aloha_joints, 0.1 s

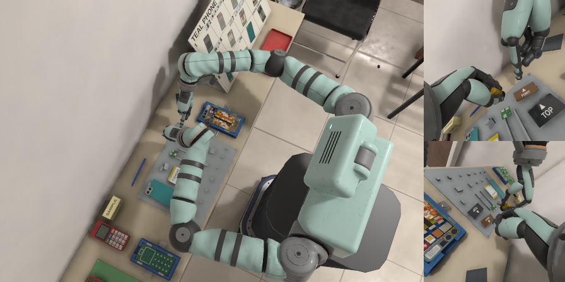R joints 77 37 -44 67 126 -95 -25, 594 -81 61, 0 0 -100, -3 100 0, 0, tips 26 68 75, 17 94 102, 4 34 54. L joints 90 37 -71 96 77 -101 112, 586 27 70, 6 3 -100, -100 -4 -6, 5, tips 13 -31 104, 21 -49 106, 5 -48 105. Torso joints 195. Base. Camera 302 305 1257, 13 -26 -96, -90 -44 0
[1.573, 0.646, -1.235, 1.676, 1.340, -1.769, 1.961, 0.06, 0.013, -0.031, 0.104, 0.021, -0.049, 0.106, 0.005, -0.048, 0.105, 1.344, 0.650, -0.774, 1.168, 2.192, -1.659, -0.439, 0.00, 0.026, 0.068, 0.075, 0.017, 0.094, 0.102, 0.004, 0.034, 0.054, 0.195, 0.000, 0.000, 0.000]

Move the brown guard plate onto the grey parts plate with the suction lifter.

[1.573, 0.646, -1.236, 1.680, 1.340, -1.771, 1.966, 0.00, 0.015, -0.045, 0.099, 0.019, -0.039, 0.102, 0.005, -0.043, 0.103, 1.342, 0.651, -0.774, 1.171, 2.191, -1.658, -0.439, 0.00, 0.026, 0.068, 0.076, 0.017, 0.094, 0.103, 0.004, 0.033, 0.054, 0.195, 0.000, 0.000, 0.000]
